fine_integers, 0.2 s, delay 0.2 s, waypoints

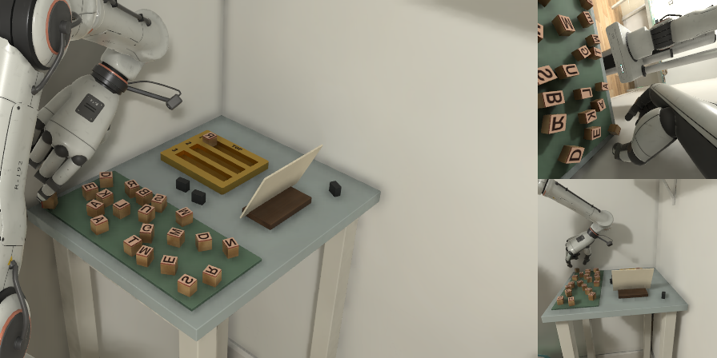R 451 259 62, -17 51 -84, -94 -34 -1, 39, tips 22 22 177, 21 103 179, 9 62 105, -14 57 94, -30 55 84. Camera -270 -539 769, 74 38 -55, 49 -87 6
45108,25855,6165,-22378,15671,6454,3878,2193,2241,17683,2111,10326,17857,896,6171,10544,-1378,5677,9392,-3025,5529,8435

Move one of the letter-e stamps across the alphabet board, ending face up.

44836,26306,5251,-22261,15617,6531,1779,2112,3918,17683,2132,9136,17867,890,6180,10514,-1384,5683,9373,-2988,5541,8382
